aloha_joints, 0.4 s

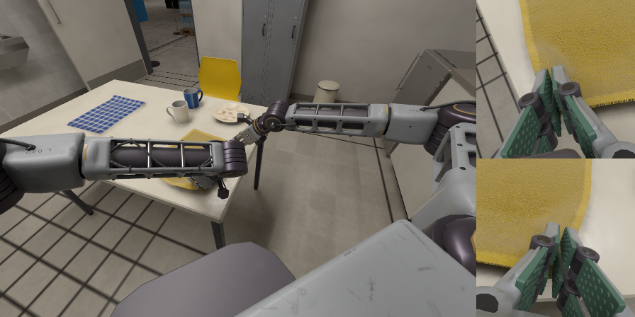R joints 88 71 -101 110 -105 39 14, 637 -280 833, 56 33 -76, 52 -85 1, 5. L joints 96 1 -108 98 63 -97 130, 517 -75 834, 55 33 -77, 52 -85 0, 3. Torso joints 235. Camera 101 -38 1324, 65 -30 -70, -42 -91 0
[1.677, 0.017, -1.879, 1.713, 1.092, -1.697, 2.274, 0.03, 1.537, 1.238, -1.765, 1.925, -1.836, 0.673, 0.243, 0.05, 0.235]

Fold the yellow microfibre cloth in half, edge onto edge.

[1.776, 0.057, -1.762, 1.745, 1.189, -1.785, 2.206, 0.02, 1.639, 1.258, -1.676, 1.952, -1.709, 0.834, 0.198, 0.06, 0.236]
